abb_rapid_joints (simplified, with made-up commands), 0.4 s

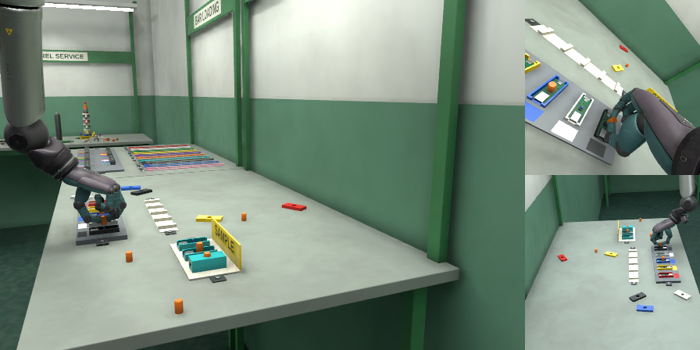R joints -9 52 24 135 18 -48 -26, 377 200 28, 7 2 -100, 90 42 8, 1, tips 17 34 106, 19 56 109, 6 45 63, -10 42 56, -22 42 51. Torso joints 745. Base. Camera 759 -671 302, -5 98 -19, 100 5 -1
MoveAbsJ [-8.8,51.6,23.7,134.8,18.1,-48.2,-25.7], v10, fine, tool0;
g_MoveTo 1.2;
Set_thumb [17.4,34.0,106.5];
Set_index [18.7,55.6,108.7];
Set_middle [6.5,44.7,62.8];
Set_ring [-9.9,42.0,56.1];
Set_little [-21.7,41.8,50.9];
Set_torso [745.4];
Set_base [0.0,0.0,0.0];

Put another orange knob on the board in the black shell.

MoveAbsJ [-9.4,53.9,23.2,134.5,17.3,-51.2,-25.4], v30, fine, tool0;
g_MoveTo 0.0;
Set_thumb [19.2,49.8,96.9];
Set_index [22.1,38.8,97.2];
Set_middle [6.5,44.8,62.7];
Set_ring [-10.4,41.5,56.7];
Set_little [-21.2,41.4,51.1];
